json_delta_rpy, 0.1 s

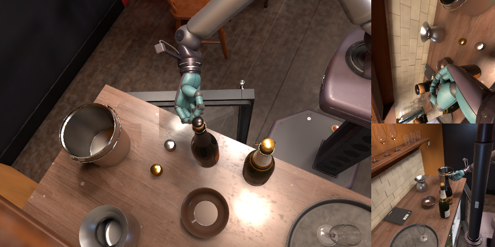R 414 410 1199, -82 55 12, 33 65 -68, 0, tips 18 39 106, 20 50 106, 6 44 67, -10 41 60, -21 40 54. Camera 228 628 1855, 29 -27 -92, -88 -46 -14

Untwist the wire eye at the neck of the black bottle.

{"arm": {"position": {"x": 1.0, "y": -0.2, "z": 0.4}, "rotation": {"roll": 5.9, "pitch": -4.6, "yaw": -0.2}}}
